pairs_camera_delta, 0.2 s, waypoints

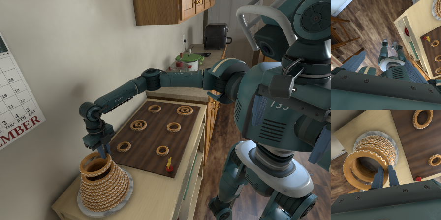R -247 182 753, 8 85 53, 53 -48 69, 15. L 228 49 352, 7 85 53, -43 -45 78, 110. Base. Camera 715, -7 -85 -53

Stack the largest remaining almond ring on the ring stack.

R: position x=+1 y=+12 z=+8 grip=-5
